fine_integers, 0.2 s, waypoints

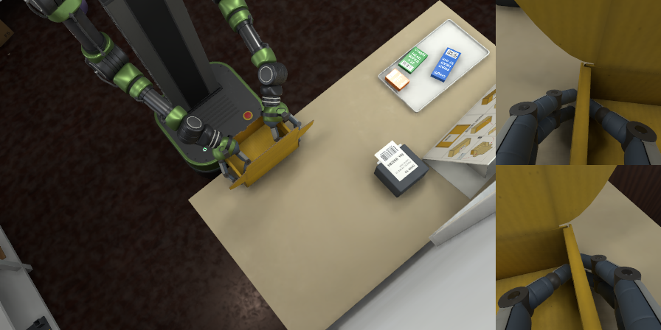R 579 -123 851, 81 -17 -56, -18 -98 4, 3, tips 0 -14 143, 12 5 146, -12 7 147. L 585 101 847, 74 4 -67, 4 -100 -3, 5, tips 0 14 143, 12 -9 145, -12 -9 145. Base. Camera 1072 -209 2334, -33 8 -94, 61 78 -14
57861,-12343,85062,26643,-2126,14135,332,0,-1435,14275,1152,542,14638,-1152,674,14654,58532,10130,84717,-28355,-343,-12602,539,0,1360,14345,1151,-868,14514,-1152,-911,14496,0,0,0

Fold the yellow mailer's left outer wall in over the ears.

58765,-12327,85181,26435,-2088,14759,14,0,127,13590,1151,-1044,13790,-1152,-1020,13831,59763,10064,85042,-28350,-350,-12626,0,0,787,14146,1151,-336,14300,-1151,-356,14272,4,-1,0
